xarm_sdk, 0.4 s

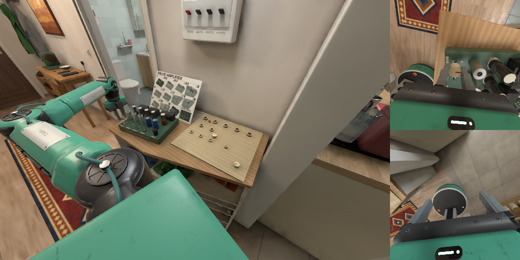R 551 -186 250, 0 0 -100, 0 -100 0, 110. L 160 883 104, 1 0 -100, 94 33 1, 27. Base. Head 52 40. Camera 105 69 566, 47 60 -64, 79 -62 0
right.set_servo_cartesian([550.8, -186.3, 250.0, 179.9, 0.1, 0.0])
right.set_gripper_position(850)
left.set_servo_cartesian([160.4, 882.5, 104.4, 179.6, 0.0, 109.2])
left.set_gripper_position(207)
base.move(0.0, 0.0, 0.0)
head.move(51.9, 39.9)

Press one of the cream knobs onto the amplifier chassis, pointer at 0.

right.set_servo_cartesian([550.9, -186.0, 250.0, 179.9, 0.1, 0.0])
left.set_servo_cartesian([160.3, 882.0, 81.4, 179.7, 0.0, 109.6])
left.set_gripper_position(0)
base.move(0.1, 0.0, 0.0)
